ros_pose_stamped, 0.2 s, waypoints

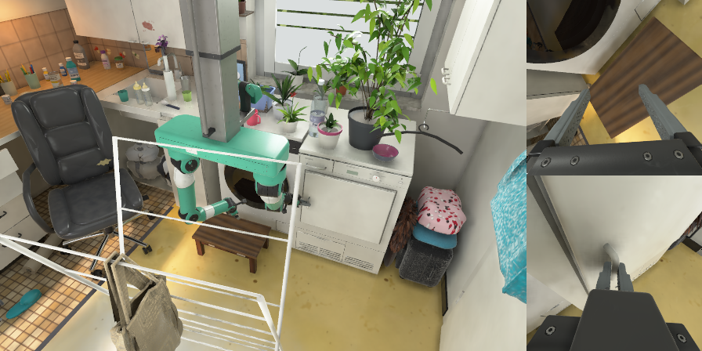R 512 -234 504, 64 -52 -56, -63 -78 1, 10. L 316 162 454, 57 19 -80, -45 -74 -50, 80. Base. Camera -895 -582 1809, 72 33 -61, 41 -91 0
right_pose: {position: {x: 0.5118, y: -0.2337, z: 0.5044}, orientation: {x: 0.833, y: -0.294, z: 0.441, w: 0.159}}
right_gripper: {position: 0.0097}
left_pose: {position: {x: 0.3158, y: 0.1622, z: 0.4537}, orientation: {x: -0.898, y: 0.303, z: -0.255, w: 0.191}}
left_gripper: {position: 0.0800}
base: {forward: 0.0000, left: 0.0000, turn_left: 0.000}

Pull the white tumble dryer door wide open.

right_pose: {position: {x: 0.5087, y: -0.2357, z: 0.5044}, orientation: {x: 0.832, y: -0.294, z: 0.444, w: 0.155}}
right_gripper: {position: 0.0000}
left_pose: {position: {x: 0.3165, y: 0.1616, z: 0.4538}, orientation: {x: -0.898, y: 0.302, z: -0.256, w: 0.191}}
base: {forward: -0.0001, left: 0.0000, turn_left: 0.000}
